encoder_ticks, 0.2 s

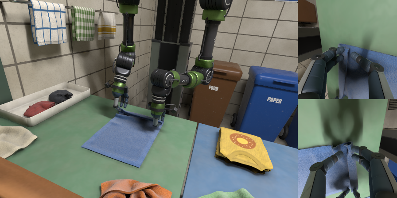R joints -25 -21 125 -13 -78 -155, 328 -119 849, -19 0 -98, -98 1 19, 19, tips 0 -19 145, 12 18 147, -12 18 147. L joints -24 -10 112 -5 -91 -157, 329 93 829, -47 0 -88, 88 0 -47, 15, tips 0 17 145, 12 -16 147, -12 -15 147. Torso joints 656. Base. Camera 1011 264 1273, -86 -29 -43, -36 93 8
1763,1812,3470,1906,1162,286,19,0,-19,145,12,18,147,-12,18,147,1778,1939,3324,1994,1009,263,15,0,17,145,12,-16,147,-12,-15,147,656,0,0,2048

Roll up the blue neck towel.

1717,1748,3508,1842,1251,350,19,0,-19,145,12,18,146,-12,18,147,1778,1939,3324,1994,1009,263,15,0,16,145,12,-15,147,-12,-16,147,656,0,0,2048
